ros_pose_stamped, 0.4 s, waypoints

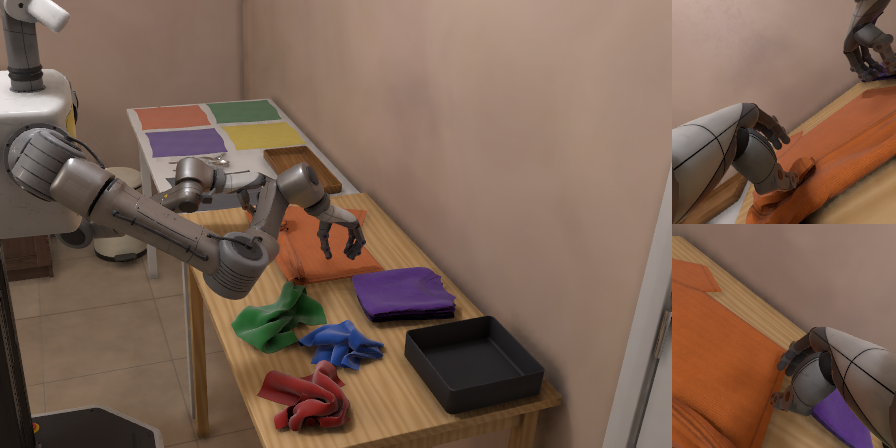R 714 -50 843, 0 0 -100, 100 6 0, 34, tips 14 26 134, 25 76 135, 7 76 135, -11 76 131. L 602 209 851, 56 -2 -83, -83 3 -56, 45, tips 14 -21 134, 25 -81 135, 7 -82 135, -12 -82 131. Base. Camera 180 -1642 1747, 28 85 -44, 95 -30 4
right_pose: {position: {x: 0.7143, y: -0.0503, z: 0.8432}, orientation: {x: 0.686, y: 0.728, z: -0.001, w: 0.002}}
right_gripper: {position: 0.0341}
right_thumb: {thumb_x: 0.0145, thumb_y: 0.0257, thumb_z: 0.1343}
right_index: {index_x: 0.0251, index_y: 0.0760, index_z: 0.1353}
right_middle: {middle_x: 0.0067, middle_y: 0.0760, middle_z: 0.1352}
right_ring: {ring_x: -0.0115, ring_y: 0.0764, ring_z: 0.1314}
left_pose: {position: {x: 0.6023, y: 0.2088, z: 0.8514}, orientation: {x: -0.663, y: 0.688, z: -0.213, w: 0.204}}
left_gripper: {position: 0.0447}
left_thumb: {thumb_x: 0.0136, thumb_y: -0.0205, thumb_z: 0.1343}
left_index: {index_x: 0.0251, index_y: -0.0813, index_z: 0.1353}
left_middle: {middle_x: 0.0066, middle_y: -0.0815, middle_z: 0.1353}
left_ring: {ring_x: -0.0117, ring_y: -0.0822, ring_z: 0.1313}
base: {forward: 0.0000, left: 0.0000, turn_left: 0.000}

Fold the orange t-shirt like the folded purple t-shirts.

right_pose: {position: {x: 0.7144, y: -0.0499, z: 0.8431}, orientation: {x: 0.686, y: 0.728, z: -0.001, w: 0.002}}
right_gripper: {position: 0.0342}
right_thumb: {thumb_x: 0.0146, thumb_y: 0.0257, thumb_z: 0.1343}
right_index: {index_x: 0.0250, index_y: 0.0758, index_z: 0.1353}
right_middle: {middle_x: 0.0066, middle_y: 0.0753, middle_z: 0.1352}
right_ring: {ring_x: -0.0114, ring_y: 0.0757, ring_z: 0.1313}
left_pose: {position: {x: 0.6048, y: 0.2085, z: 0.8293}, orientation: {x: -0.675, y: 0.671, z: -0.216, w: 0.219}}
left_gripper: {position: 0.0446}
left_thumb: {thumb_x: 0.0141, thumb_y: -0.0203, thumb_z: 0.1343}
